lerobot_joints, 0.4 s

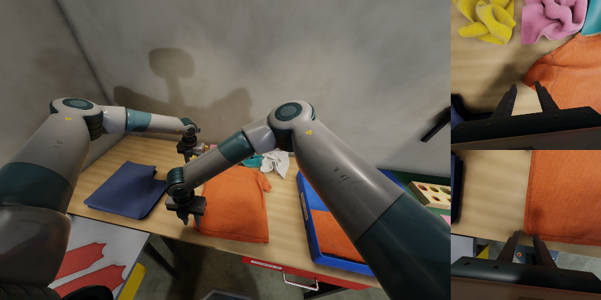R joints 95 -16 -116 100 -90 62 115, 382 191 58, 0 0 -100, 0 -100 0, 40. L joints 95 37 -119 86 -84 64 -132, 664 273 59, 0 0 -100, 0 -100 0, 50. Torso joints 738. Base. Camera 139 17 672, 75 12 -65, 16 -99 0
{"right_j1.pos": 95.4, "right_j2.pos": -15.9, "right_j3.pos": -116.2, "right_j4.pos": 100.3, "right_j5.pos": -89.7, "right_j6.pos": 61.8, "right_j7.pos": 114.8, "right_grip.pos": 31, "left_j1.pos": 94.5, "left_j2.pos": 36.7, "left_j3.pos": -119.2, "left_j4.pos": 86.3, "left_j5.pos": -84.3, "left_j6.pos": 63.8, "left_j7.pos": -132.4, "left_grip.pos": 39, "t1.pos": 737.9, "forward.pos": 0.0, "left.pos": 0.0, "turn_left.pos": 0.0}

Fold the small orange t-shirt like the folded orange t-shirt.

{"right_j1.pos": 87.2, "right_j2.pos": -14.9, "right_j3.pos": -117.0, "right_j4.pos": 97.3, "right_j5.pos": -96.8, "right_j6.pos": 64.3, "right_j7.pos": 114.5, "right_grip.pos": 31, "left_j1.pos": 90.2, "left_j2.pos": 34.0, "left_j3.pos": -120.4, "left_j4.pos": 81.7, "left_j5.pos": -85.2, "left_j6.pos": 59.8, "left_j7.pos": -133.5, "left_grip.pos": 39, "t1.pos": 743.4, "forward.pos": 0.0, "left.pos": 0.1, "turn_left.pos": 0.0}
